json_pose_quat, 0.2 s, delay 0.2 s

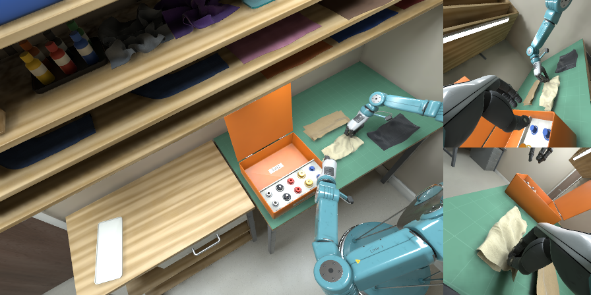R 554 -83 26, 0 2 -100, 7 100 2, 0, tips 16 36 124, 21 46 124, 6 46 123. L 412 229 187, 31 -29 -91, -65 63 -42, 31, tips 15 -24 124, 21 -70 125, 4 -70 125. Base. Camera 115 719 1178, 54 -14 -83, -47 -87 -16
{"right": {"position": [0.554, -0.083, 0.026], "rotation": [0.001, 0.033, 0.999, 0.008], "gripper": 0.000, "thumb": [0.016, 0.036, 0.124], "index": [0.021, 0.046, 0.124], "middle": [0.006, 0.046, 0.123]}, "left": {"position": [0.412, 0.229, 0.187], "rotation": [0.085, -0.382, 0.898, -0.199], "gripper": 0.031, "thumb": [0.015, -0.024, 0.124], "index": [0.021, -0.070, 0.125], "middle": [0.004, -0.070, 0.125]}, "base": [0.000, 0.000, 0.000]}

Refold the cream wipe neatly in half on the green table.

{"right": {"gripper": 0.039, "thumb": [0.015, 0.020, 0.124], "index": [0.021, 0.074, 0.125], "middle": [0.004, 0.074, 0.125]}}
